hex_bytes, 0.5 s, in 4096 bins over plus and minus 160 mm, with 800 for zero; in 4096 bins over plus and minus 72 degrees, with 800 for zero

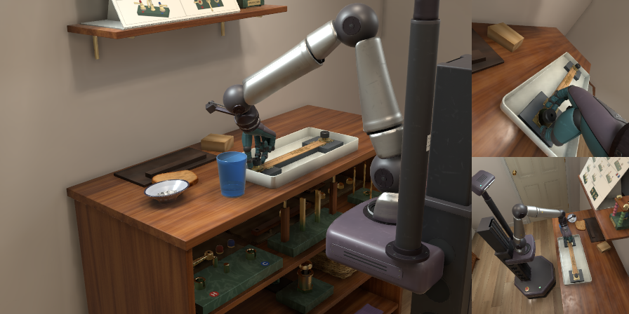R 40 593 1601, 0 100 -1, 51 1 86, 38, tips 15 20 124, 24 74 126, 6 74 125, -10 41 62, -22 39 56. Base. Camera 642, -1 34 94, 100 3 0

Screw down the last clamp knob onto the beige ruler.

7F97FB8037FA7FC2B698E8008008008008008008008008008017FD80C8017FE80F800800800
